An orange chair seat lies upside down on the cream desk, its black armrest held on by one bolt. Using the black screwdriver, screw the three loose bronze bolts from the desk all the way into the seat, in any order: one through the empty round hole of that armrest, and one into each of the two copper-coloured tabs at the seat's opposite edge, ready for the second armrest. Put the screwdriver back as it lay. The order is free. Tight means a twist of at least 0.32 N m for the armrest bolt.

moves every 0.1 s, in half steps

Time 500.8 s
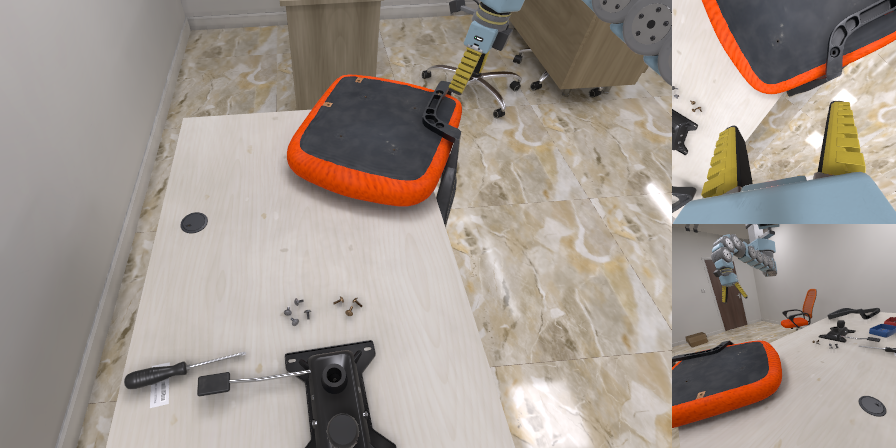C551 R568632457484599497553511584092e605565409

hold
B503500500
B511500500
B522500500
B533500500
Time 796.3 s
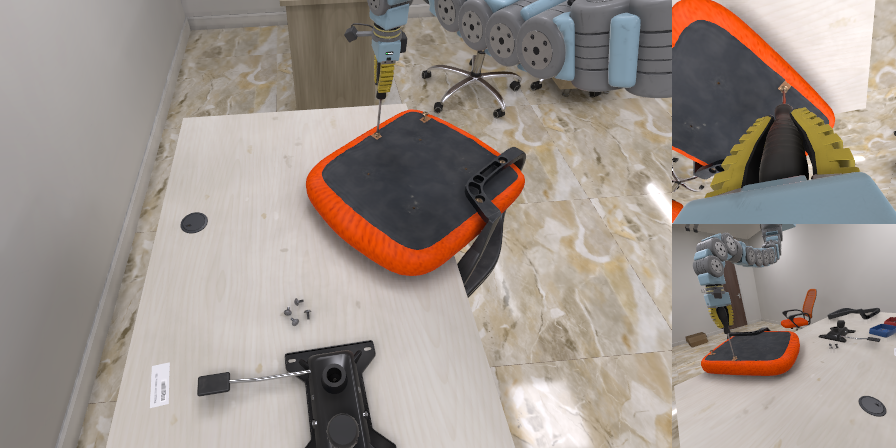C551 R526654487499600500494500600018e554579438

R502506496500574498500
R502506496502530498500
R502506498500506498500
hold
hold
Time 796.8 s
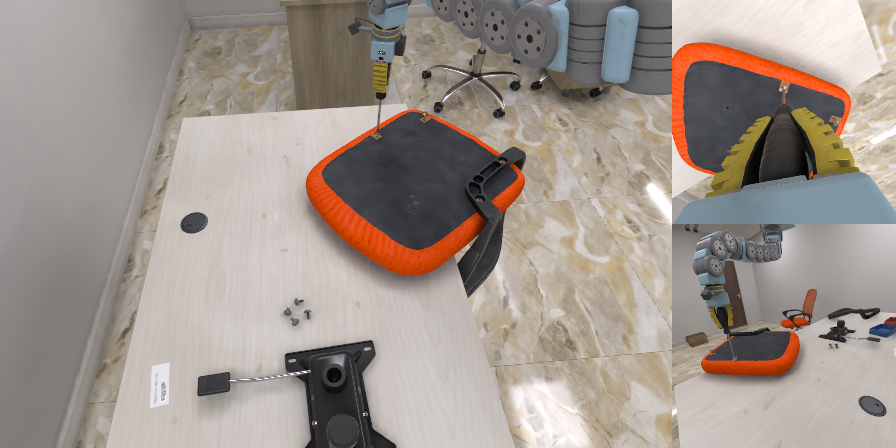C551 R526654487500600500528500596018e552576438

R504502498500490500500
R504498498500478500500
R502494500500478498500
R502492502498488498500
R502492502498464498500
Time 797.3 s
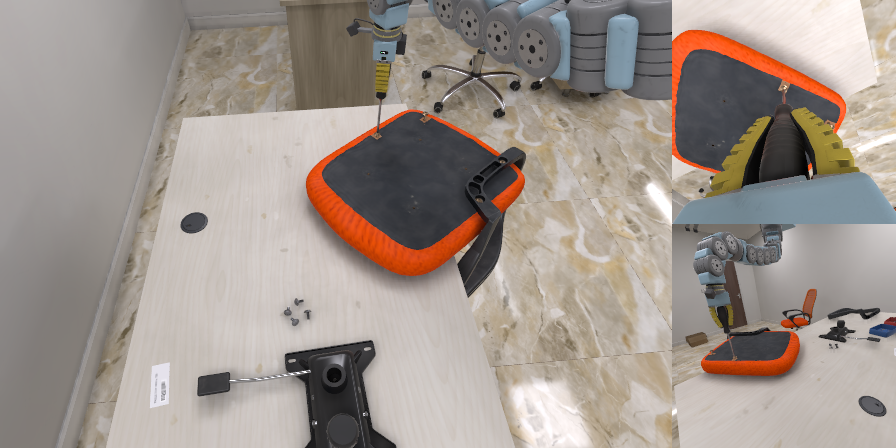C551 R526653487499600500515500599018e553578437

R502498500500420498500
R498500500500396500500
R496498502500390502500
R498498502500388500500
R500502498500390500500
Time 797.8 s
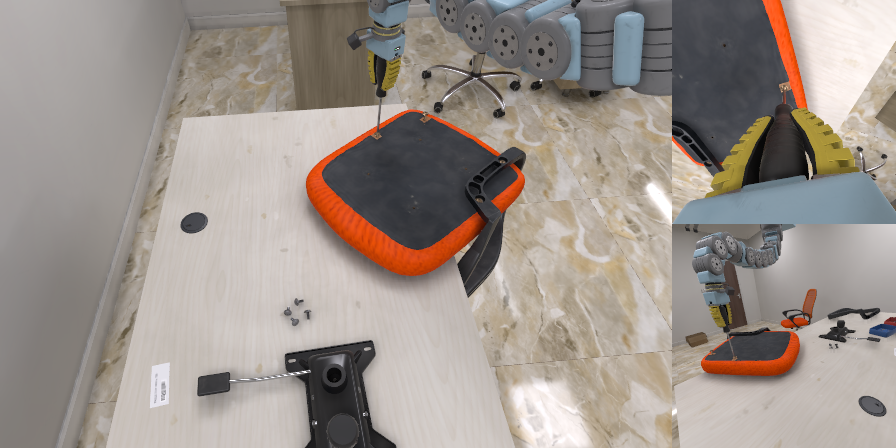C551 R526652487500600501429500571018e555581438

R500502498498392500500
R500500502500394500500
R498498502500394500500
R500502500500394500500
R498500500500394500500
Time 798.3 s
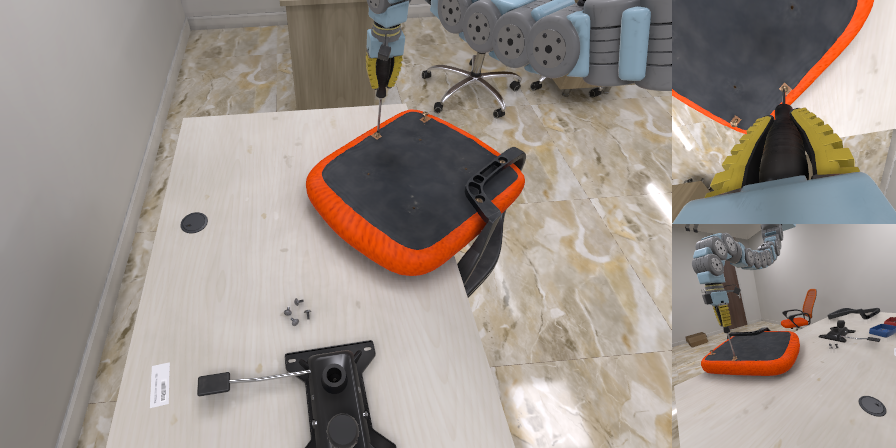C551 R526653487500600500403500475018e556582439

R500500500500396500500
R498498500500396500500
R500498500500396500500
R500500500500394500500
R500500500500394500500
